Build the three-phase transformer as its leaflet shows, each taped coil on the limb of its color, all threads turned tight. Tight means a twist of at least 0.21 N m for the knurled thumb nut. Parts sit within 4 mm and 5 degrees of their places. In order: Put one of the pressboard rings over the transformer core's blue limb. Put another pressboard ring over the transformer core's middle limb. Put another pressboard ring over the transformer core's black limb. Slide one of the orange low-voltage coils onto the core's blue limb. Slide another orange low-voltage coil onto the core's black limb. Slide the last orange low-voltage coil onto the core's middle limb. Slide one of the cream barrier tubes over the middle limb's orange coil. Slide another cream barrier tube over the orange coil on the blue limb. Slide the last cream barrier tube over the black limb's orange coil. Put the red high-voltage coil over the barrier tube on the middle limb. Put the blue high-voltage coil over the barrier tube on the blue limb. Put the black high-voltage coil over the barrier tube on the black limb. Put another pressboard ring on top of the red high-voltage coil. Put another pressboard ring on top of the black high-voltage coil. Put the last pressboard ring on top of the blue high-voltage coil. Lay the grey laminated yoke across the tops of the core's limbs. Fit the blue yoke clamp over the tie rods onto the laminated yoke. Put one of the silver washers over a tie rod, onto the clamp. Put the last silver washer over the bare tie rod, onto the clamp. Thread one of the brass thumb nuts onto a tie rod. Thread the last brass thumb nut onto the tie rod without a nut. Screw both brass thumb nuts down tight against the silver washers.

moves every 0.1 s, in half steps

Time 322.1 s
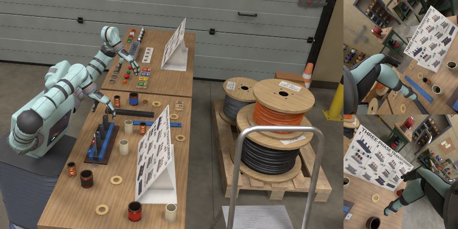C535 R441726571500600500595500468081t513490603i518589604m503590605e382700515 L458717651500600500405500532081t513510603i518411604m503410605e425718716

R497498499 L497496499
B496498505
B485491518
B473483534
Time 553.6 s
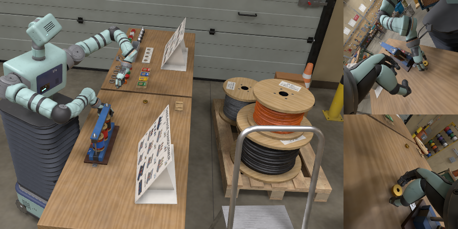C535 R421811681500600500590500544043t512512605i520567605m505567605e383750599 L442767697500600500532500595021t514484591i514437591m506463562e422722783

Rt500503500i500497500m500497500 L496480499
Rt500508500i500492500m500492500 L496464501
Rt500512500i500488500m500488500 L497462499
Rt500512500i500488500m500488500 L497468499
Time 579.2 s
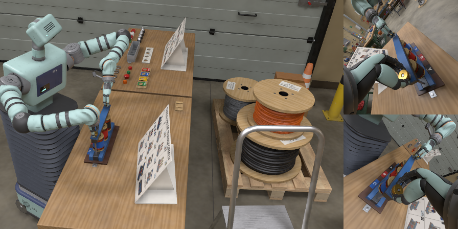C535 R424770590499600499515501599023t510521604i520557604m505557604e354736562 L429769656500600501496499600022t514478604i521444605m505443605e440712751

R496496501502598499500 L500498500498600501500
R496498501501600497500 L500498500499602503500
R496498501501602497500 L498496501499606503500
R497498503502602499500t506515496m500494498e459520487 L498496501499608503500t498484496i498509498m501508497
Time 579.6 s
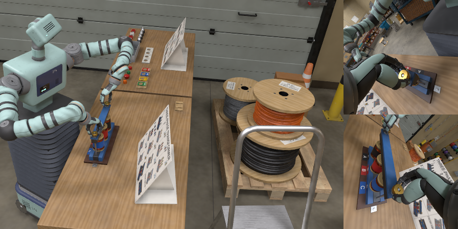C535 R424770589499600499580501560023t510522604i520558605m505557605e340743555 L429769656500600500568500573022t513478604i521443605m505443605e444721746

R497498503502598499500 L498498501501604502500
R497496503501566497500 L497496499500572500500
L497496499500528500500
R498496505499504498500
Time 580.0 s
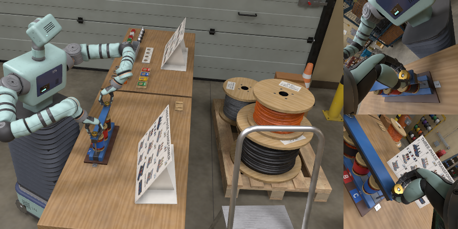C535 R424770589500600500597500525023t512522604i520558605m505557604e336744554 L429769656500600500592500539023t513479605i520444605m506443605e446726735

hold
R497496503500500500500
Rt503513497m500495499 Lt499486496i499507498m499507498
R497496503500494500500t501505499i499497500m500498500 L498496501500494500500t500494499i500503499m500503499
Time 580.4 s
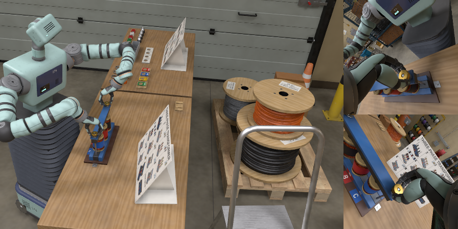C535 R424770589500600500597500525023t512522604i520558605m505557605e336744554 L429769656500600500592500539023t513479605i520444605m506443605e446725735

R499496503500484500500t500499500i500501500m500500499 L498496501500484500500t500501500i500499500m501500500
R499498503498458501500t500499500m500501500 L498498501500456500500t500501500m500499500
R497498503498428501500t500498500i500501500m500502500 L498498501500424500500t500501500i499498500m500498500e489478553
R499496503500414500500t500498500i500502500m500502500 L499496503500410500500t500502500i500498500m500498500
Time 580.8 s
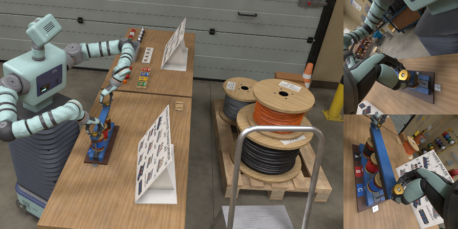C535 R424770589500600500584501555027t512520604i520559605m505560605e338744554 L429770656500600501574499567027t512481605i520442605m506442605e445723742

R499496503500412500500t500498500i500503500m500502500 L499496503498406501500t501504500i500496500m500496500
R499498503500410500500i500501500m500501500 L498498501498404501500
R498498501500410500500t500497500 L498496501499406498500t500502500m500498500
R498498501499412498500 L496496501499406498500
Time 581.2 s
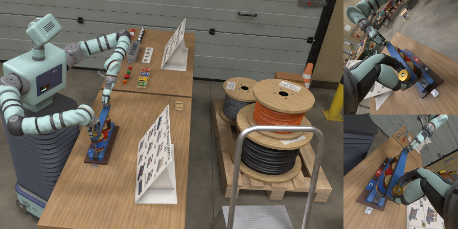C535 R424770590500600500522500598031t512517604i520561605m505561605e349739559 L429770656500600501502499600034t513485605i520438606m506438605e441714751

R498496501499412498500m500501500 L496496501498406501500t500499500
R498496501498410501500i500501500 L496496501497406499500
R498496501498410501500t501500500m501501500 L498496501499404498500
R498498501497412499500 L499494498499404498500
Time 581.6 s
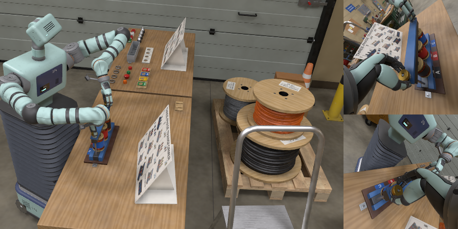C535 R424770590500600501455499589033t512516604i520562605m505562605e363729568 L429770657499600500435499576033t513484605i520438606m506438605e440707744

R498498501497410499500 L497496499499404498500
R497496499496410499500 L496496499501404497500e479438395
R496496499496410499500 L498494501501406497500
R494496502496414499500 L498494501503408497500
